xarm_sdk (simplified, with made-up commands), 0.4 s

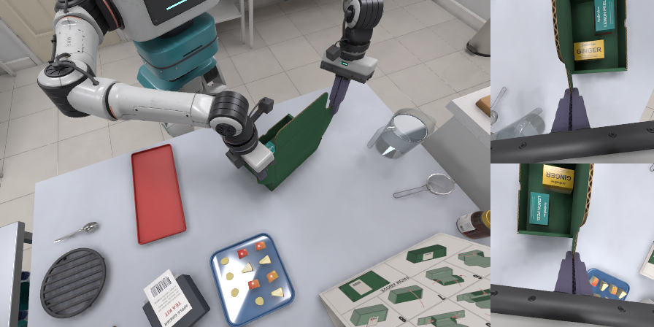R 620 -144 934, 15 18 -97, 99 -6 14, 2. L 617 174 935, 16 -17 -97, -99 -8 -14, 2. Base. Camera 800 -338 1496, -36 29 -88, 68 73 -4
right.set_servo_cartesian([620.1, -144.4, 934.3, 171.8, -10.6, 88.2])
right.set_gripper_position(14)
left.set_servo_cartesian([617.5, 173.6, 935.4, -171.7, -10.3, -86.6])
left.set_gripper_position(13)
base.move(0.0, 0.0, 0.0)

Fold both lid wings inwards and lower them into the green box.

right.set_servo_cartesian([597.6, -138.5, 930.9, 171.0, -14.5, 65.8])
right.set_gripper_position(0)
left.set_servo_cartesian([595.7, 167.1, 931.7, -170.8, -14.4, -64.2])
left.set_gripper_position(0)
base.move(0.0, 0.1, 0.0)
